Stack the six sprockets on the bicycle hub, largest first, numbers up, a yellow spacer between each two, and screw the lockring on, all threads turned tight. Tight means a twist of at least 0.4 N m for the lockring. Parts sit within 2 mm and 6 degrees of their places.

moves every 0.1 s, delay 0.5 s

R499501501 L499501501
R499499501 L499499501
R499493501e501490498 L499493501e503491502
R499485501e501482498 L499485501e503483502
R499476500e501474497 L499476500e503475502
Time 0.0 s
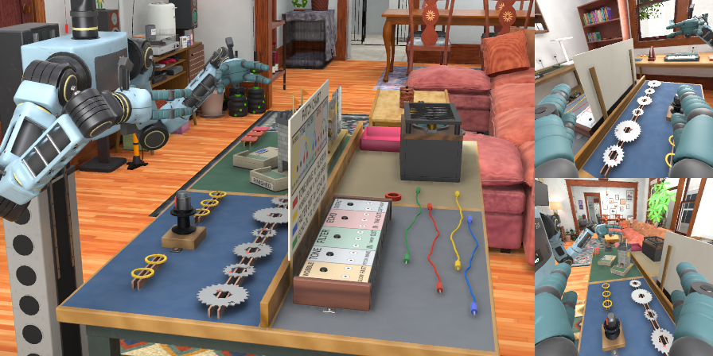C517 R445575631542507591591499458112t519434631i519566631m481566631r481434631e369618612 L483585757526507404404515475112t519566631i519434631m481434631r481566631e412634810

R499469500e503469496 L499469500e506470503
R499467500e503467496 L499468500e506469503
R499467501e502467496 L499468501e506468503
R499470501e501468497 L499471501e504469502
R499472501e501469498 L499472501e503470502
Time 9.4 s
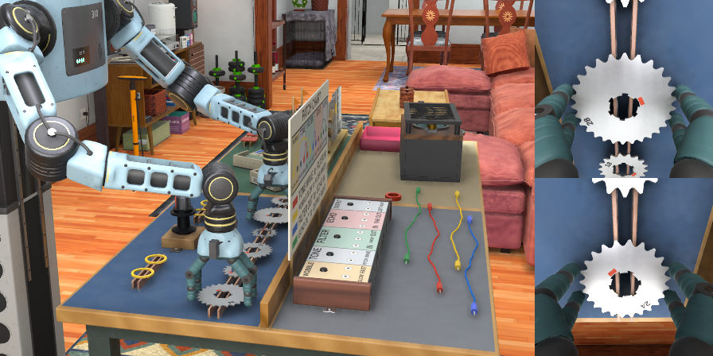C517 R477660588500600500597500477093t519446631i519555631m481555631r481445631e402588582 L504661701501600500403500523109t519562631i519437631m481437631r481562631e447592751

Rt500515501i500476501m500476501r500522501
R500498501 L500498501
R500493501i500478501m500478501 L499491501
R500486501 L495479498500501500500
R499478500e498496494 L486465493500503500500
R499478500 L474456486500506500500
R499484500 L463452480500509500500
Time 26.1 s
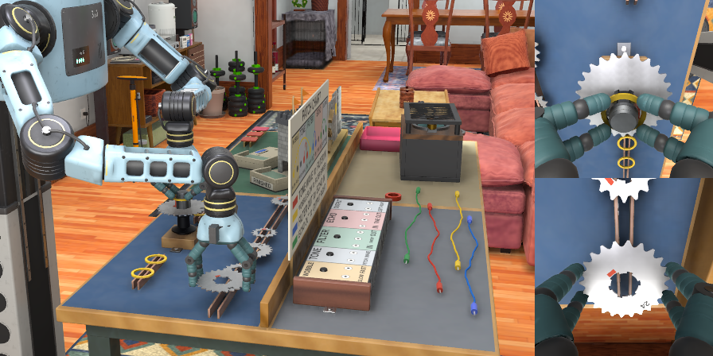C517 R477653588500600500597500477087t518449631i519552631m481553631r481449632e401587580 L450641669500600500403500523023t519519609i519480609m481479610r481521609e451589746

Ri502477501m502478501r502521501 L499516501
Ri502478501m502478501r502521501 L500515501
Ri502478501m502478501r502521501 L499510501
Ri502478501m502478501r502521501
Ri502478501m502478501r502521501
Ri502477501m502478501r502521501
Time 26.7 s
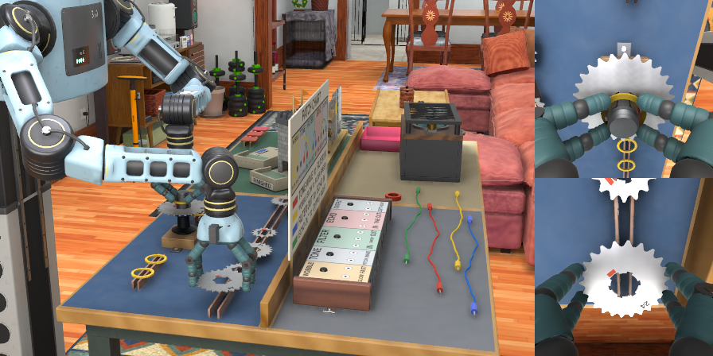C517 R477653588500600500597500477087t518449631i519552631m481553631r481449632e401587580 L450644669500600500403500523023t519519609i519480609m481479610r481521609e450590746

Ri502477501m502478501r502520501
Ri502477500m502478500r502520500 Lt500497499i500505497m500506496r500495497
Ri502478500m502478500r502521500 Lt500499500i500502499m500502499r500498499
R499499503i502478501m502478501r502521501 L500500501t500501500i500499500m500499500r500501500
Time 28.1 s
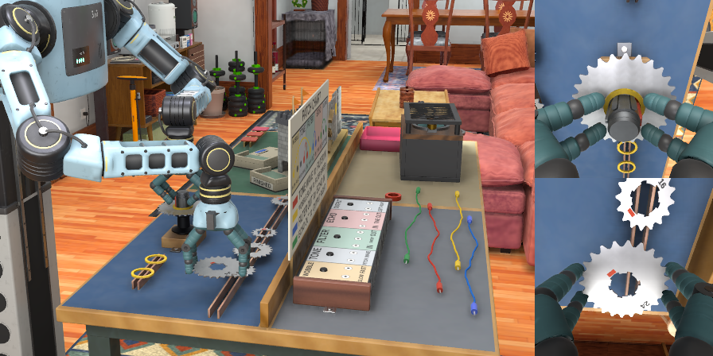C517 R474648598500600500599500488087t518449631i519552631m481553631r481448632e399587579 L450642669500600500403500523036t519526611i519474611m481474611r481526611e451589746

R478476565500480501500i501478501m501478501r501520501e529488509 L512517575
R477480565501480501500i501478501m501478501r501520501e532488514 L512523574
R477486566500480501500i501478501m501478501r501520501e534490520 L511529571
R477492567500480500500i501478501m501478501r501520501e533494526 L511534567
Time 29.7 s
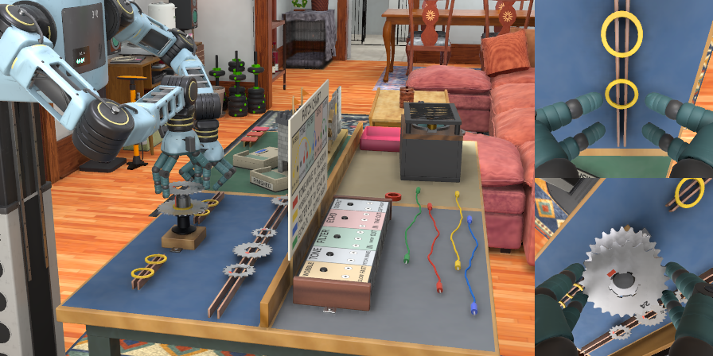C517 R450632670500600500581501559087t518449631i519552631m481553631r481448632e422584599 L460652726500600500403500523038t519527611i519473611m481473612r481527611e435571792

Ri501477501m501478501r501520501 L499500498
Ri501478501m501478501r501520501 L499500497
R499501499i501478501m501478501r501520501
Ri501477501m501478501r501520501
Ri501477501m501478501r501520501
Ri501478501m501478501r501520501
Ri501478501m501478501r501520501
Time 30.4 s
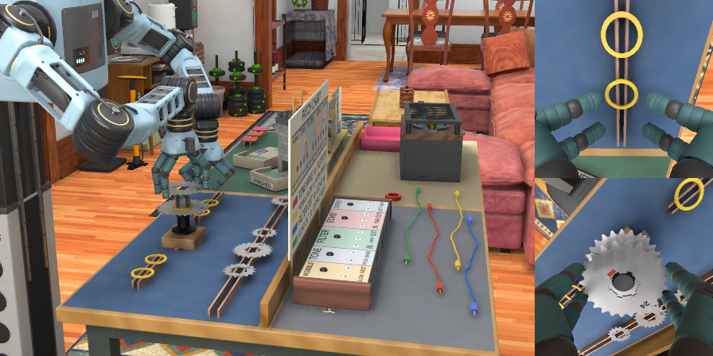C517 R450632670500600500581500559087t519449631i519552631m481553631r481448632e422584599 L460652725500600500403500523038t519527611i519473611m481473612r481527611e435571792

R499503499i501478501m501478501r501520501 L499505500
R499508498500500499500t499514501i501479501m501479501r501519501 L500514502
R499511497i501479501m501479501r501519501 L501522502
R499512498i501479501m501479501r501519501 L501528502
R499510499i501479501m501479501r501519501 L500526501
Ri501478501m501478501r501519501 L499522500
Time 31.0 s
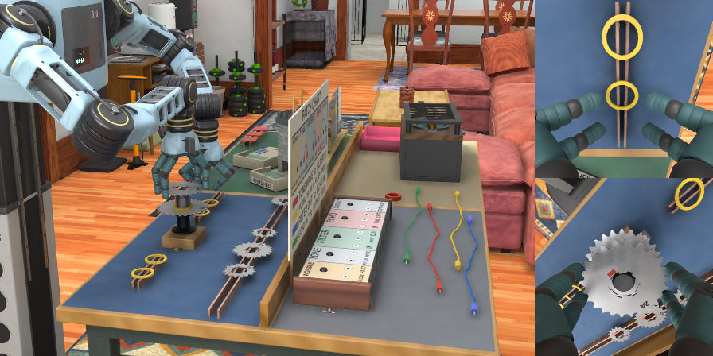C517 R450633670500600500581500559087t519449631i519552631m481553631r481448632e422584599 L460652725500600500403500523038t519527611i519473611m481473612r481527611e435572792

R498505499i501478501m501478501r501519501 L499515500
Ri501478501m501478501r501519501
R499503499i501478501m501478501r501519501
R499503499i501478501m501478501r501520501
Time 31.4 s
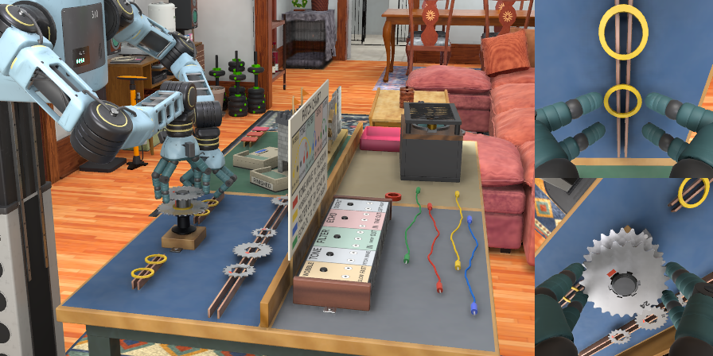C517 R450636670500600500581500559087t519449631i519552631m481553631r481448632e421585599 L461659726500600500403500523038t519527611i519473611m481473612r481527611e435573791

Ri501478501m501478501r501520501
Ri501478501m501478501r501520501
R499501500i501478501m501478501r501520501
Ri501478501m501478501r502520501
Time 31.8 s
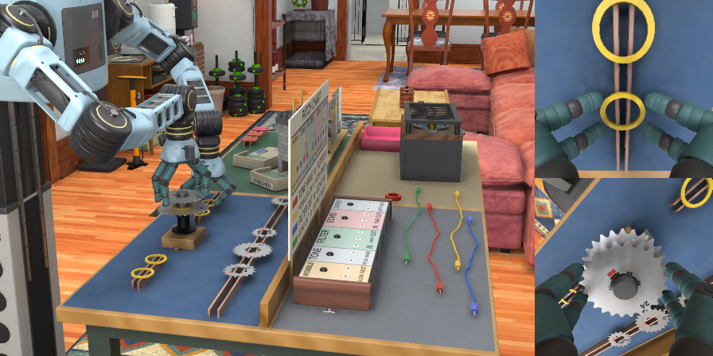C517 R450637669500600500581500559087t519449631i519552631m481553631r481448632e421585598 L461663726500600500403500523038t519527611i519473611m481473612r481527611e435576789

Ri502478501m502478501r502520501
Ri502478501m502478501r502519501
R499501499i502478501m502478501r502519501 Lt500497498i500503498m500503498r500497498
R499506499i502478501m502478501r502520501
R499512499i502478501m502478501r502520501 Lt500497498i500503498m500503498r500497498
R499512499i502478501m502478501r502519501 Lt500497499i500503499m500503499r500497499
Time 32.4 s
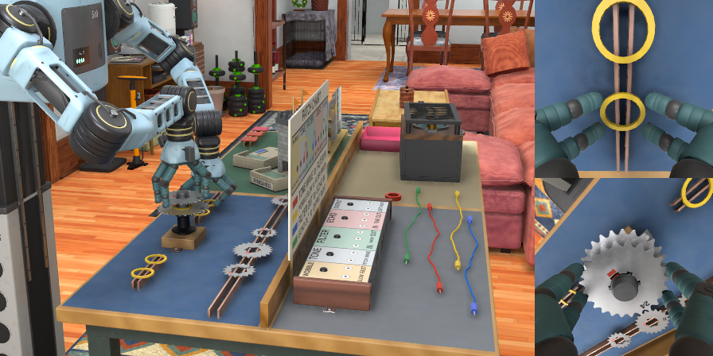C517 R450638670500600500581500559087t519449631i519552631m481553631r481448632e421585599 L461663726500600500403500523038t519527611i519473611m481473612r481527611e435576789

Ri502478501m502478501r502519501 Lt500495499i500504499m500503499r500496499
Rt499515501i502478501m502478501r502519501 Lt500495500i500505500m500504500r500495500
Ri502478501m502478501r502520501 Lt500495500i500505500m500505500r500495500
Ri502478501m502478501r502519501 Lt500495500i500505500m500505500r500495500
Ri502478501m502478501r502519501 Lt500500499i500501499m500501499r500499499
Ri502478501m502478501r502519501 Lt500497497i500505496m500506496r500495496
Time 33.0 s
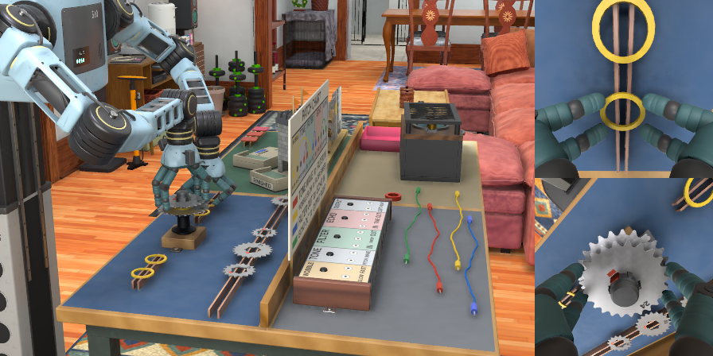C517 R450640669500600500581500559087t519449631i519552631m481553631r481448632e420586599 L461663726500600500403500523032t519524609i519476609m481476610r481524609e435576789

Ri502478501m502478501r502520501 Lt500495496i500509494m500510493r500491494
Ri502478501m502478501r502520501 L499496500t500493496i500511493m500512492r500489493
Ri502478501m502478501r502519501 L499490500
Ri501478501m501478501r502519501 L499482500
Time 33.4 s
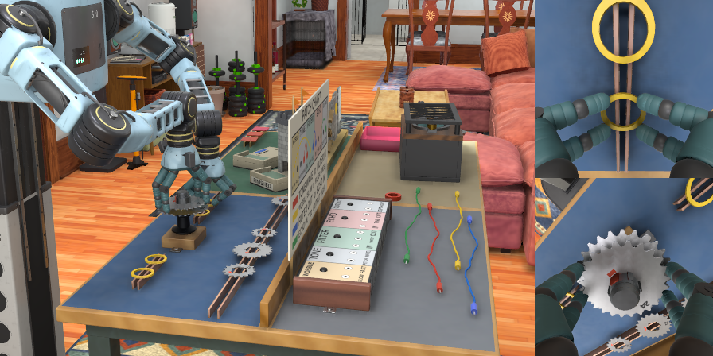C517 R450641669500600500581500559087t518449631i519552631m481553631r481448632e420586599 L461663726500600500403500523023t519519610i519480610m481479611r481520610e435576789

Ri501478501m501478501r501519501 L499478499
Ri501478501m501478501r501519501 L499482499
Ri501478501m501478501r501519501
Ri501478501m501478501r501519501 L499496499
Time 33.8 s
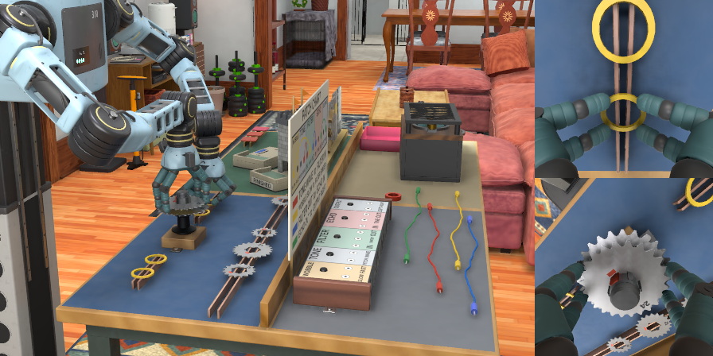C517 R450641669500600500581500559087t518449631i519552631m481553631r481448632e420586599 L461663726500600500403500523023t519519609i519480609m481479610r481520609e435575790

Ri501478501m501478501r501519501
Ri501478501m501478501r501519501
Ri501478501m501478501r501519501
Rt500507501i501489501m501489501r501510501
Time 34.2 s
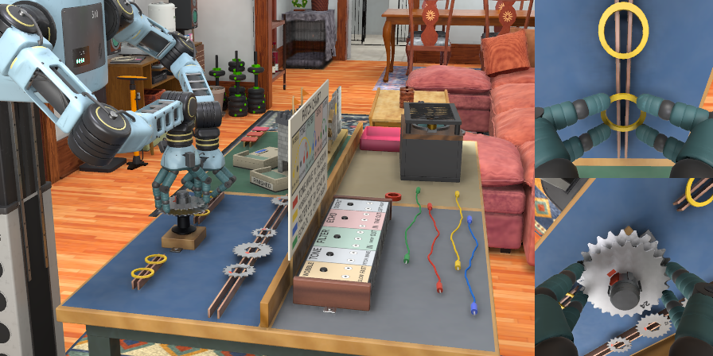C517 R450641669500600500581500559087t518449631i519552631m481553631r481448632e420586599 L461656726500600500403500523023t519519609i519480609m481479610r481520609e435573791

R499500500t501500500i500501500m500501500r500501500
R499499500t500498500i500502500m500502500r500498500
R499498500t500496500i500504500m500504500r500496500
R499491499t499493500i500505500m500505500r500494500
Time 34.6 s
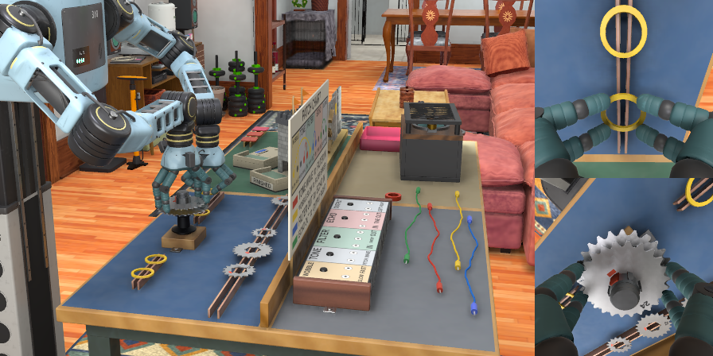C517 R450641669500600500581500559087t518449631i519552631m481553631r481448632e420586599 L461656726500600500403500523023t519519609i519480609m481479610r481520609e435573791

R499480499500502500500r500494500
R504471496500506500500t500497500i500501500m500501500r500497500e505493498
R512468491500511500500
R523474484500516500500r500501500 L498497494
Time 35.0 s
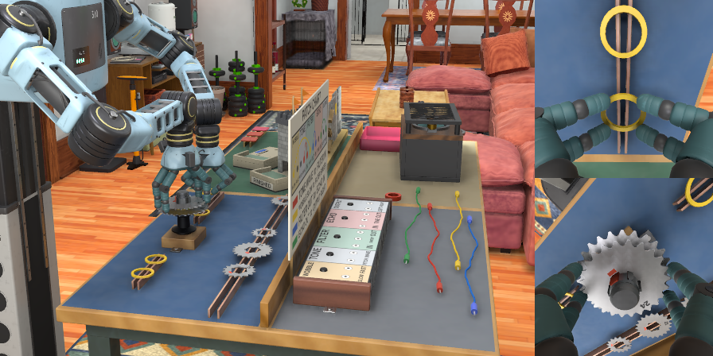C517 R450640670500600500581500559093t519446631i519555631m481556631r481446631e420586599 L461656726500600500403500523023t519519609i519480609m481479610r481520609e435573791

R534486477500520500500 L497490484
R542496472500522500500 L494480471
R545502470500523500500 L492471459
R545506470500523500500 L490465451
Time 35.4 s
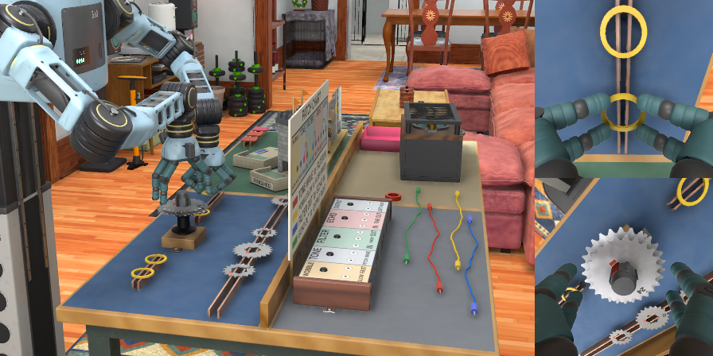C517 R451633669500600500583500555101t519441631i519559631m481559631r481441631e422584598 L461656726500600500403500523023t519519609i519480609m481479610r481520609e435573791

R543510471500524499500e504497502 L489463447500500500500
R541517472500524499500 L488463445
R538524475500524499500 L488465444
R535532476500524499500 L487470441
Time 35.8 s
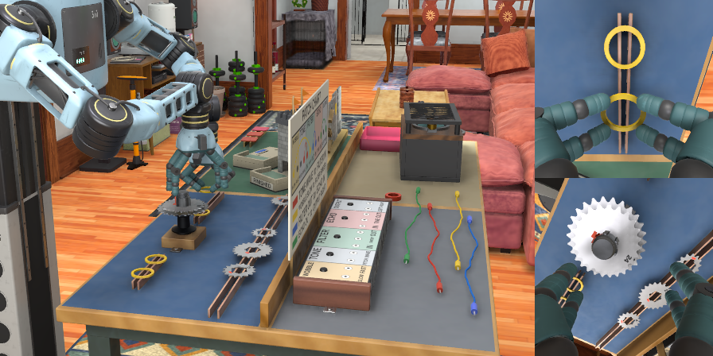C517 R463629661500600500594500535101t519441631i519558631m481558631r481442631e423581596 L460651719500600500403500523023t519519609i519480609m481479610r481520609e437575788

R532538478500523499500 L487477439
R528540481500522499500 L486485436
R524537483499519499500 L486492435
R517529488500515499500 L487500440
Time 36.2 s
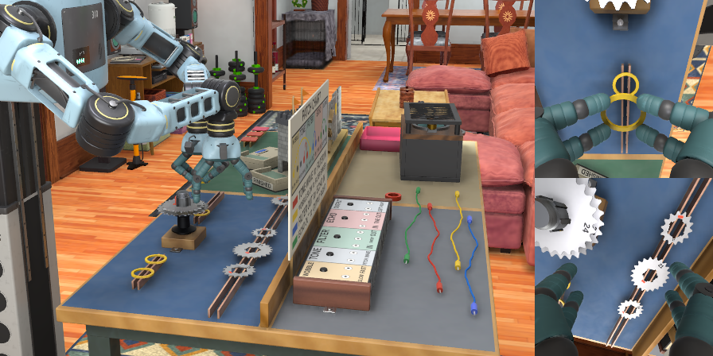C517 R477634653499600500600501510101t519441631i519558631m481558631r481442631e424581597 L457639702500600500403500523023t519519609i519480609m481479610r481520609e444580777

R510518493 L489509452
L492512467
L495510483
L497506493
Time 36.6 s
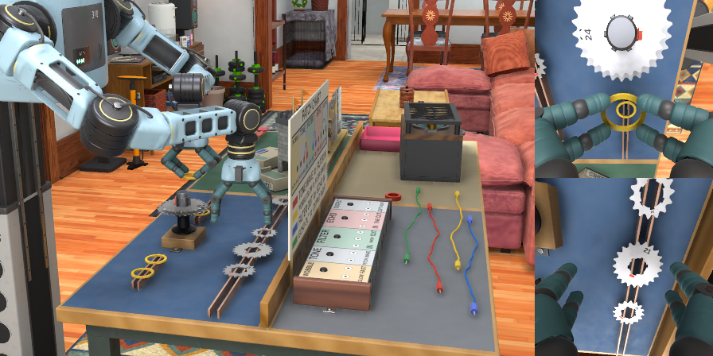C517 R487645646499600500599501485101t519441631i519558631m481558631r481442631e425582602 L453633683500600500403500523023t519519609i519480609m481479610r481520609e451585758

hold
hold
hold
hold
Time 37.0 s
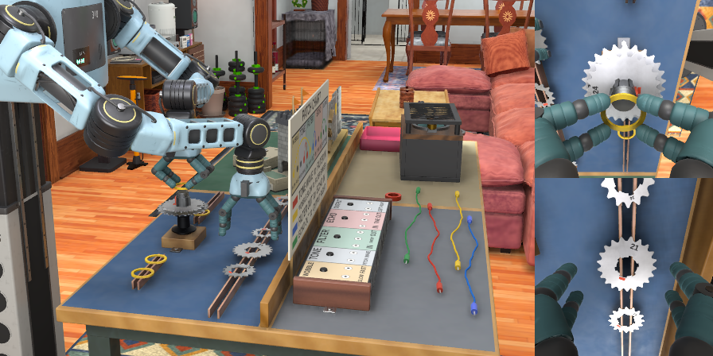C517 R489649644500600501597501478101t519441631i519558631m481558631r481442631e426583604 L450635670500600501403500523023t519519609i519480609m481479610r481520609e452587747

hold
Lt500494497i500510494m500512491
R500500501 L499501501
hold
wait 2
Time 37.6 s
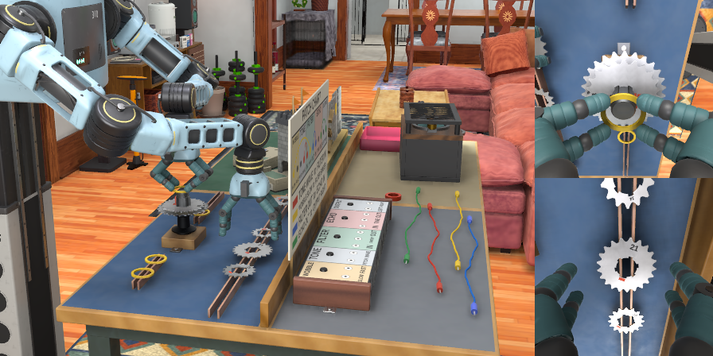C517 R489649645500600500597500478101t519441631i519558631m481558631r481442631e425583604 L450636669500600500403500523023t519519609i519480609m481479610r481520609e452588745

R499501501
hold
R499502501t500505500i500496500m500496500r500504500
R500509500t500504501i500494501m500494501r500505501 L500505501
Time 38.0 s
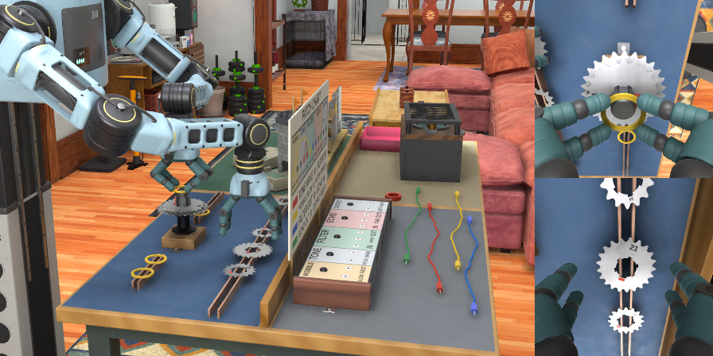C517 R490649645500600500597500478101t519441631i519558631m481558631r481442631e426583604 L450636669500600500403500523023t519519609i519480609m481479609r481520609e452588745

R501518500499501500500t500504500i500496500m500496500r500503500 L500510501
R502525500t500505501i500493501m500493501r500506501 L500514501
R501527500t500501499i500500499m500500499r500501499 L499515500
R501523501t500504501i500493501m500493501r500506501 L499511500
R500518500500500499500t500498499i500502499m500502499r500498499
R499511500
Ri500504499
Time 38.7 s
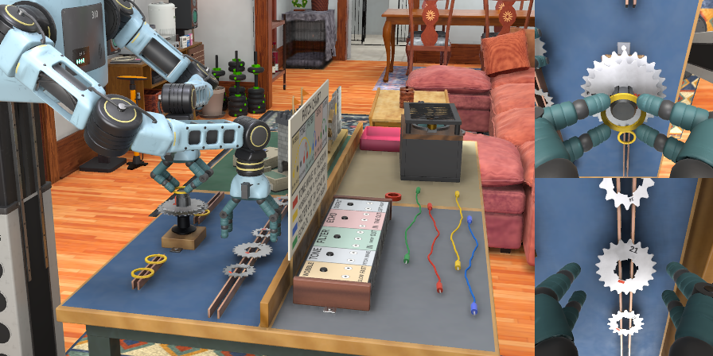C517 R490651645500600500597500478092t519445631i519554632m481554632r481446632e426583605 L450637669500600500403500523023t519519609i519480609m481479609r481520609e452588746

Rt500499500m500502500
hold
hold
hold
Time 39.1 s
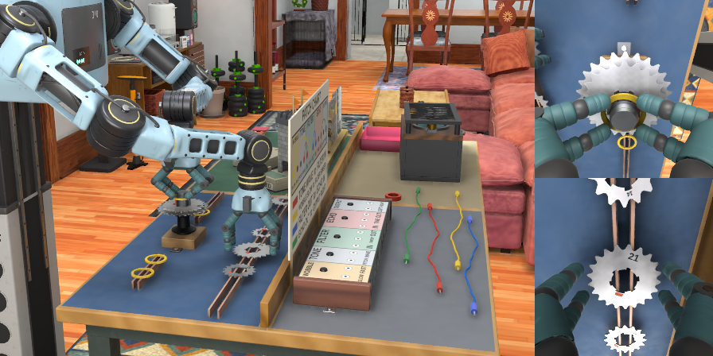C517 R491659645500600500597500477087t519448631i519551632m481551632r481448632e426585609 L450640669500600500403500523023t519519609i519480609m481479609r481520609e451589746

Rt500505500i500494500m500495500r500505500 L499505500
L499509500e496503500
Rt500505500i500494500m500495500r500505500 L499512500
Rt500505500i500494500m500495500r500505500 L499513500
Rt500505500i500494500m500495500r500505500
Rt500505500i500499500m500495500r500505500
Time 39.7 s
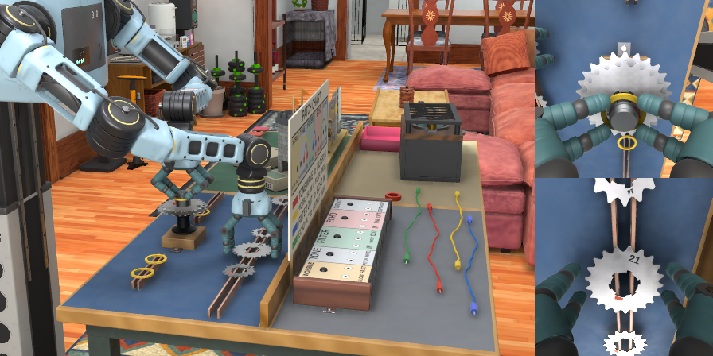C517 R490660645500600500597500477091t519446631i519553631m481554631r481446631e426585609 L450640669500600500403500523023t519519609i519480609m481479609r481520609e451589746

Rt500502500i500496500m500497500
Rt500507500i500487500m500488500r500512500
R499496500t500513500i500478499m500480499r500520500
R499490500t500515500i500476499m500477499r500523499e500499496
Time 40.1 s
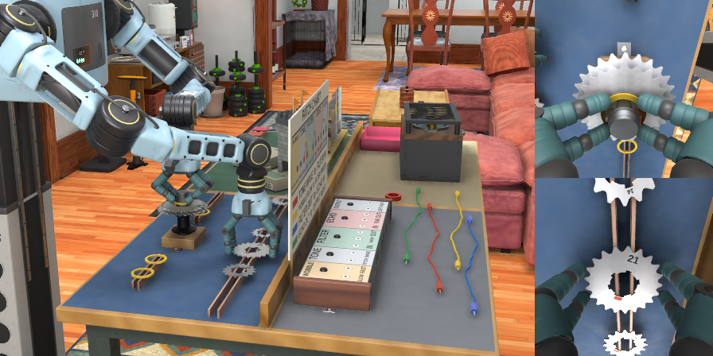C517 R490660645500600500597500477078t519452631i519547631m481548631r481452631e426585609 L450644669500600500403500523023t519519609i519480609m481479609r481520609e450590746

R500482500e500497493
R499477501
R500481501
R499488500
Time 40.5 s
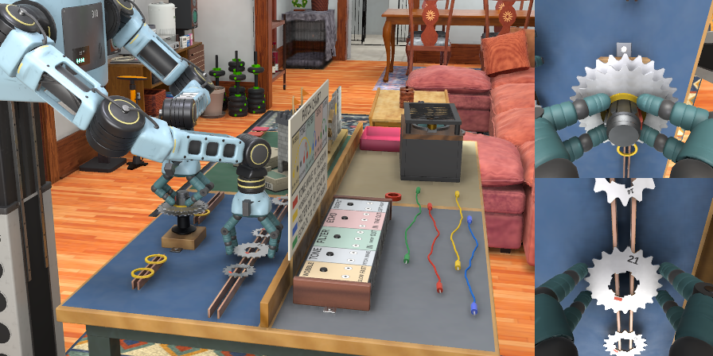C517 R490660645500600500597500477075t519454631i519546631m481546631r481453631e426585609 L450644669500600500403500523023t519519609i519480609m481479609r481520609e450590746

hold
hold
hold
hold
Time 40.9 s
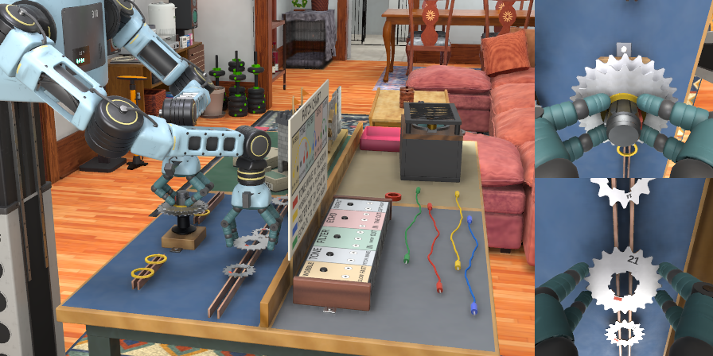C517 R491654645501600500597499477073t519455631i519545631m481545631r481454631e426584607 L450644669500600500403500523023t519519609i519480609m481479609r481520609e450590746

Lt500497498i500505497m500506496r500494496
L499500500t500499500i500499500m500499500r500499500
L499499500t500502500i500498500m500498500r500502500
L499496500t500505500i500496500m500496500r500505500
L499484501t500508503i500493503m500494503r500508503
R499500501 L501471503i500494502m500496502r500506502
R495494503500504500500 L511466512t500504502r500503502
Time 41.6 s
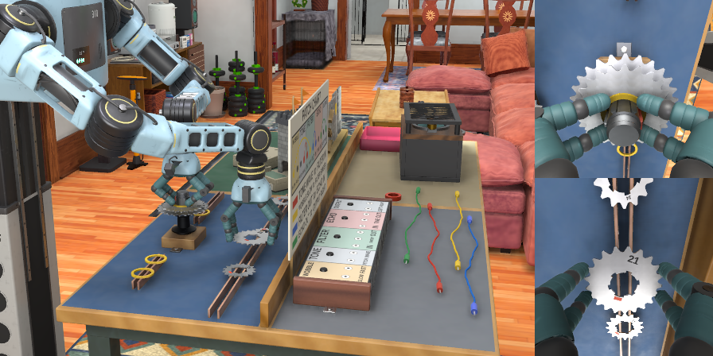C517 R490653645500600500597500477073t519455631i519545631m481545631r481454631e426584606 L450644669500600500403500523023t519519609i519480609m481479609r481520609e450590746

R491486506500510500500 L523470525
R485478509500516500500 L536482538
R482472511500521500500 L544493548e503483543
R480469512500523500500 L549501553e498483546
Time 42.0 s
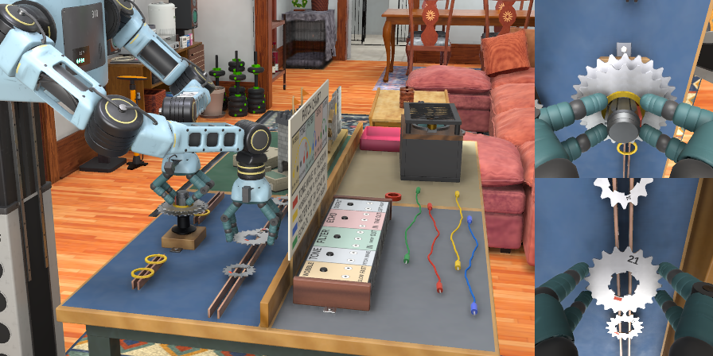C517 R490653645500600500597500477073t519455631i519545631m481545631r481454631e426584606 L450643669500600500403500523031t519524610i519477610m481475610r481524610e450590746

R479468513500524501500 L552505555
R478468513500524501500 L553508555
R477470513500524501500 L553510555
R476473513500524500500 L553511555
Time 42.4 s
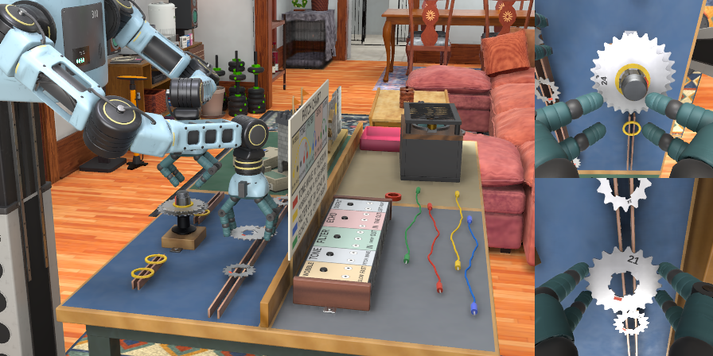C517 R489649646501600500595499469073t519455631i519545631m481545631r481454631e425584605 L456633675500600500403500523038t519527612i519473611m481473611r481527612e453585752

R474477515500525500500 L552512554
R472482516500525500500 L553512554
R470487518500524501500e497503500 L553512554
R468492519501524501500e500499497 L553512554
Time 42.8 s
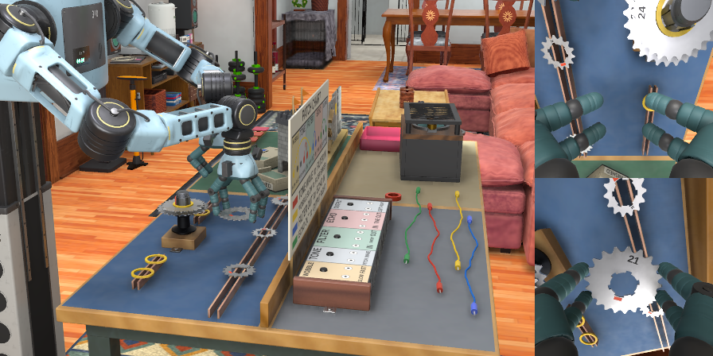C517 R482638651501600500583499444073t519455631i519545631m481545631r481454631e423585601 L474634694499600500403500523038t519527612i519473611m481473611r481527612e451579769

R466496520501524501500e503494495 L551514552
R465499520500524501500e503494495 L541521543
R464500521500524501500e503495498 L530527532
R463501521500524501500e503497500 L517523518
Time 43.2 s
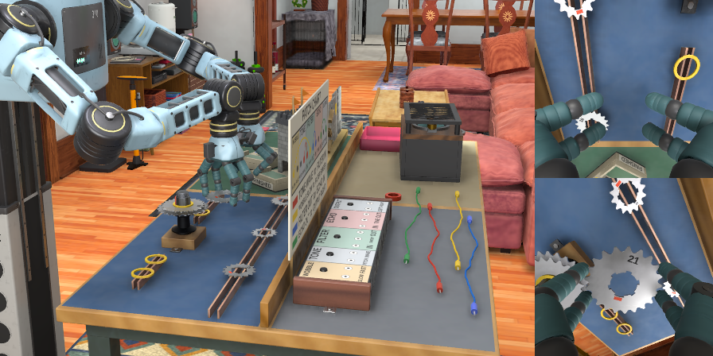C517 R474630655501600500565499424073t519455631i519545631m481545631r481454631e421587600 L491638711499600500403499523038t519527612i519473611m481473611r481527612e450574776

R464502521501524501500e503498502
R469508517501521501500e503498501
R475513513500517500500e501500502
R484512508500511500500
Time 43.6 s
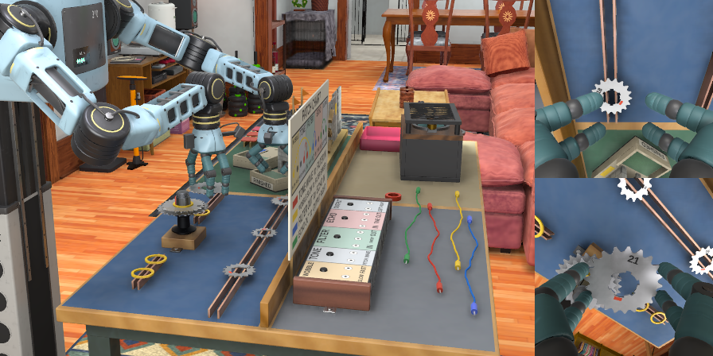C517 R463629662500600500543500410073t519455631i519545631m481545631r481454631e421585599 L507643727499600500403499523038t519527612i519473611m481473611r481527612e450573776

hold
hold
hold
hold
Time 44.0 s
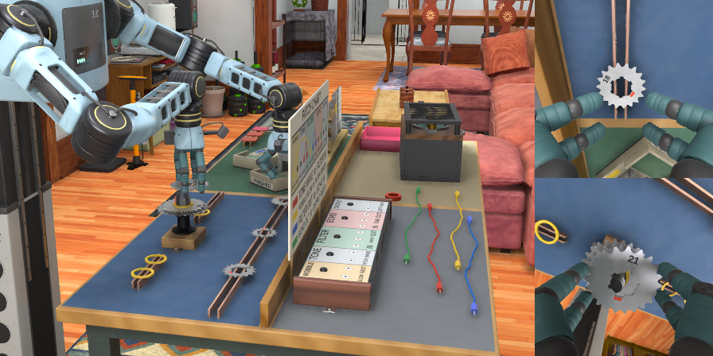C517 R453630668500600500519500402073t519455631i519545631m481545631r481454631e421585599 L510647731500600500403500523038t519527612i519473611m481473611r481527612e450574775

R499501499
hold
R499502498
L499500499
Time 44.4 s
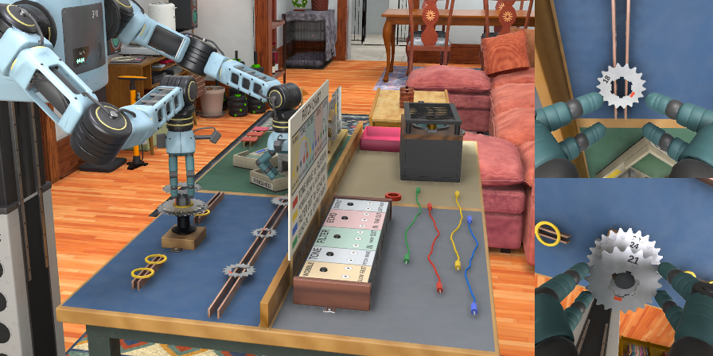C517 R450632670500600500512500401073t519455631i519545631m481545631r481454631e421586600 L510648730500600500403500523038t519527612i519473611m481473611r481527612e450574775

Rt499514500i501478498m501478499r501522499
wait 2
Lt500501502i500498503m500498503r500502502
Lt500510511i500489512m500489512r500510511
Lt500523518i500476519m500475519r500524518
Lt500531516i500467516m500467516r500532516
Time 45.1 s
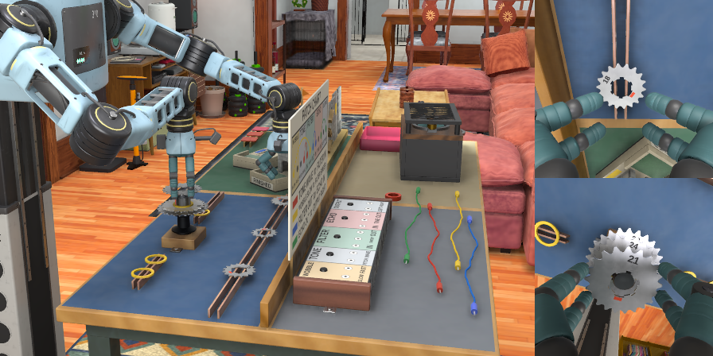C517 R450632670500600500512500401073t519455631i519545631m481546631r481454631e421586599 L510647730500600500403500523038t519527612i519473611m481473611r481527612e450574775

Lt500525508i500473509m500473508r500527509
Lt500513502i500482502m500483502r500518502
Lt500507500m500492500r500508500
hold
hold
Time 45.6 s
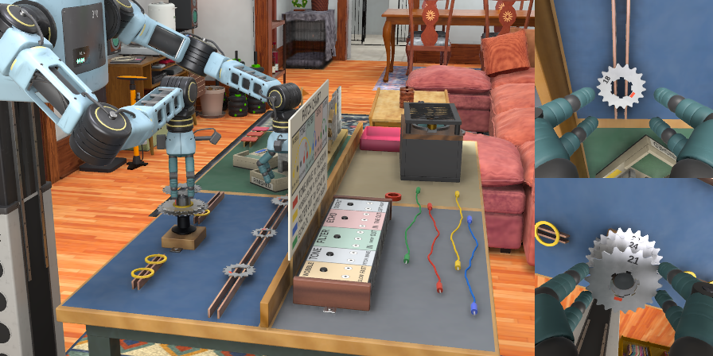C517 R450632670500600500512500401073t519455631i519545631m481546631r481454631e421586599 L510647730500600500403500523071t519544627i519457626m481457626r481543626e450574775

R499505499 L500509498t500488500i500513500m500513500r500487500
R499510498 L501517498t500488500m500513500
R499512498 L501525498t500490499i500512500m500511500r500488500
R499512498 L501527498t500491500i500510500m500510500r500490500
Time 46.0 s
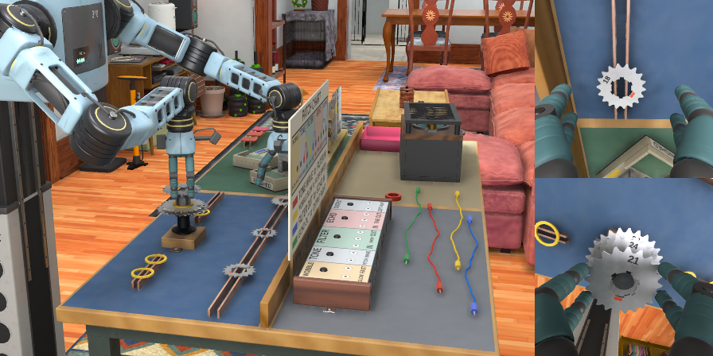C517 R450632670500600500512500401073t519455631i519545631m481546631r481454631e421586599 L510647730500600500403500523112t519565631i519434631m481434631r481566631e450574775

R499508499 L500523498t500496501i500506501m500506501r500494501
R499505500 L499518499t500496500i500504500m500503500r500496500
R499503500 Li500503500m500502500r500497500
R499503500 L499506500t500493500i500511500m500510500r500489500
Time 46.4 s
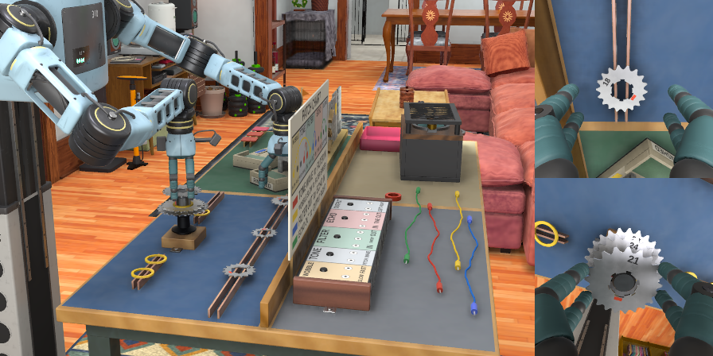C517 R450635669500600500512500401073t519455631i519545631m481546631r481454631e420586599 L510651730500600500403500523092t519554631i519446631m481446631r481554631e451576773

Lt500499500i500502500m500502500r500498500
R499503499i501478498m501478499r501522499 Lt500493500i500511500m500510500r500490500
Ri501478498m501478499r501522499 Lt500502499i500496499m500497499r500505499
R499502499i501478498m501478499r501522499
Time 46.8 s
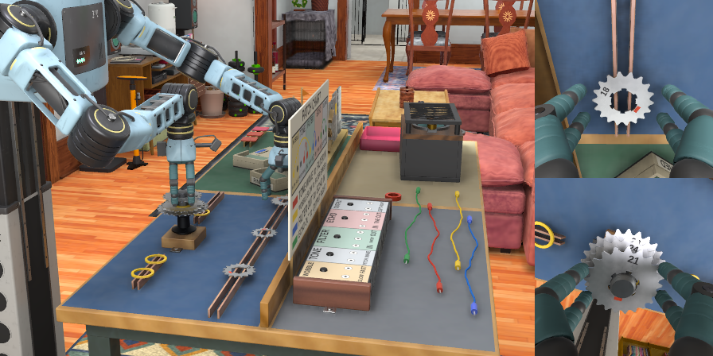C517 R450636669500600500512500401073t519455631i519545631m481546631r481454631e420587599 L510658730500600500403500523080t519548631i519452631m481451632r481547631e451578770

Ri501478498m501478499r501522499 Lt500504500
Ri501478498m501478499r501522499 Lr500503500
Ri501478498m501478499r501522499
Ri501478498m501478499r501522499
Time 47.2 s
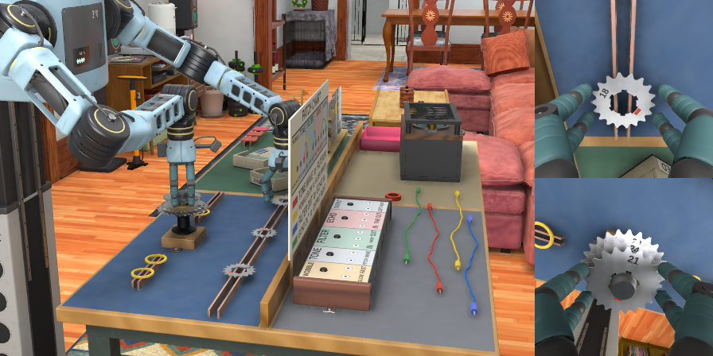C517 R450637669500600500512500401073t519455631i519545631m481546631r481454631e420587599 L511658730500600500403500523068t519543631i519459632m481458632r481541632e451578770

R499503499i501478498m501478499r501522499 Lt500496500i500506500m500506500r500495500
R499507499i501478498m501478499r501522499
R498509499i501478498m501478499r501522499 Lt500496500i500506500r500495500
Ri501478498m501478499r501522499 Lt500495500i500506500m500506500r500495500
Ri501478498m501478499r501522499 Li500506500m500505500r500495500
R499502499i501478498m501478499r501522499 Lt500495500i500505500m500505500r500495500
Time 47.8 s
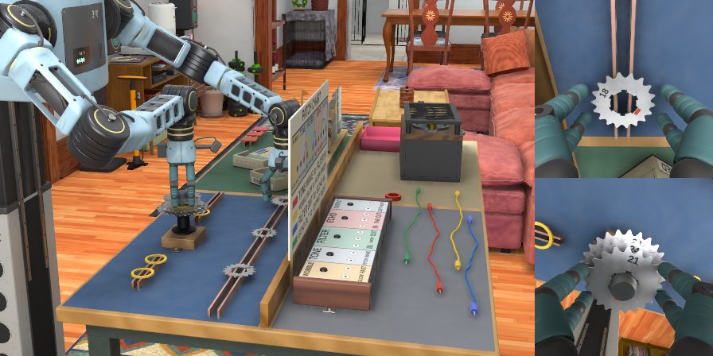C517 R450637669500600500512500401073t519455631i519545631m481545631r481454631e420587599 L511658730500600500403500523078t519547631i519454631m481454631r481547631e451578770

Ri501478498m501478499r501522499 Lt500495500i500505500m500505500r500495500
Ri501478498m501478499r501522499 Lt500495500i500505500m500505500r500495500
Ri501478498m501478499r501522499 Lt500495500i500505500m500505500r500495500
Ri501478498m501478499r501522499 Lt500495500i500505500m500505500r500495500
